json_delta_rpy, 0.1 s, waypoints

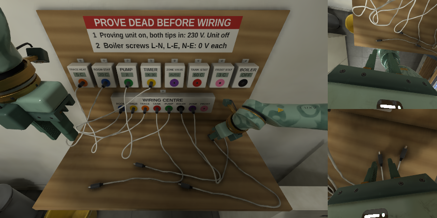R 536 -220 137, 39 19 -90, 44 -90 0, 31. L 345 214 367, 13 -3 -99, -9 -100 2, 30. Base. Head 0 39. Camera 149 0 593, 78 0 -63, 0 -100 0

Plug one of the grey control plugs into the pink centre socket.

{"right": {"position": {"x": -0.6, "y": 2.0, "z": -2.5}, "grip": 0.25}, "left": {"position": {"x": 0.6, "y": 0.1, "z": -0.3}, "rotation": {"roll": -0.1, "pitch": -0.4, "yaw": 0.0}}, "base": {"forward": -0.4, "left": 0.0, "turn_left": 0.0}, "head": {"pan": 0.1, "tilt": -0.1}}
